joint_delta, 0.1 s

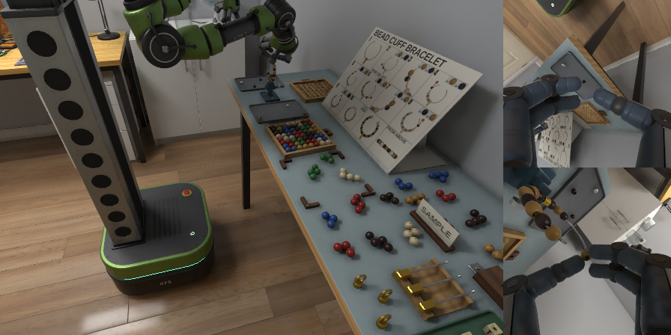R joints -12 8 95 20 -69 -122, 539 27 958, -9 80 -59, -81 28 51, 4, tips 0 -11 129, 12 10 131, -12 9 130. L joints 29 3 109 12 -88 -155, 474 343 961, 0 -50 -87, 71 61 -35, 13, tips 0 15 130, 12 -15 131, -12 -14 131. Torso joints 716. Base. Camera 190 -990 1308, 20 75 -63, 97 -26 0

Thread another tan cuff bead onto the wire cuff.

R493500493497509504498t500501499i500498499m500500500 L500500500500500500499t500500500i500500500m500500500 B500500500
